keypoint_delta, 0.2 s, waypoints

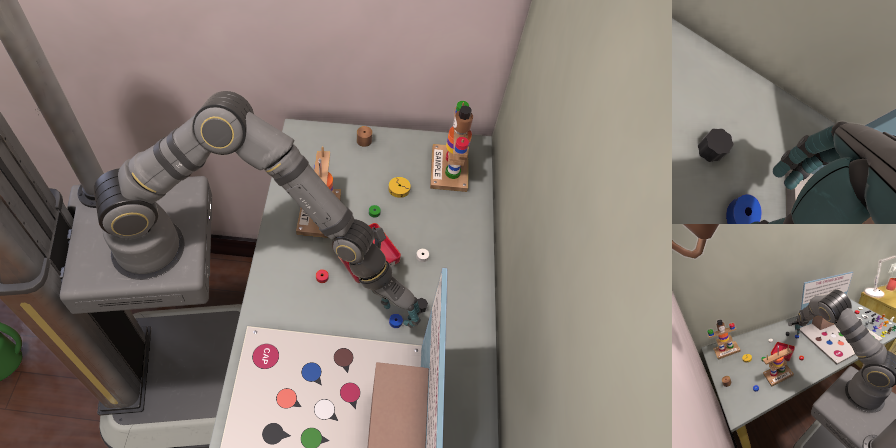R 118 1152 570, 0 100 0, 81 0 -58, 39, tips 12 13 105, 18 65 105, 3 65 105. Base. Camera 1961, -1 83 56, 100 1 0

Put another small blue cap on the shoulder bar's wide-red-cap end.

R499525501502501496496501503t500503500i500497500m500498501 B500501500
